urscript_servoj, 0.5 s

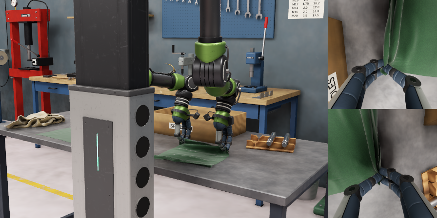R joints -17 -2 83 8 -108 18, 399 -115 32, 21 0 -98, 98 0 21, 0, tips 0 -9 145, 12 2 147, -12 2 146. L joints -23 0 81 11 -107 24, 399 79 32, 21 0 -98, -98 -1 -21, 0, tips 0 9 145, 12 0 146, -12 -1 146. Torso joints 839. Base. Camera -1011 -862 458, 79 59 -17, 60 -80 0
servoj([-0.3025, -0.0369, 1.4532, 0.1454, -1.8813, 0.3100]) # right
rq_move(255) # right
set_thumb([0.000, -0.009, 0.145]) # right
set_index([0.012, 0.002, 0.147]) # right
set_middle([-0.012, 0.002, 0.146]) # right
servoj([-0.3944, -0.0012, 1.4140, 0.1933, -1.8644, 0.4143]) # left
rq_move(255) # left
set_thumb([0.000, 0.009, 0.145]) # left
set_index([0.012, 0.000, 0.146]) # left
set_middle([-0.012, -0.001, 0.146]) # left
set_torso([0.839])
set_base([0.000, 0.000, 0.0000])

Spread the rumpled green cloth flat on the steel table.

servoj([-0.2785, 0.0540, 1.3051, 0.1715, -1.9474, 0.2880]) # right
set_thumb([0.000, 0.010, 0.135]) # right
set_index([0.012, -0.015, 0.138]) # right
set_middle([-0.012, -0.011, 0.139]) # right
servoj([-0.3659, 0.0875, 1.2651, 0.2224, -1.9255, 0.3826]) # left
rq_move(254) # left
set_thumb([0.000, -0.011, 0.134]) # left
set_index([0.012, 0.015, 0.138]) # left
set_middle([-0.012, 0.015, 0.138]) # left
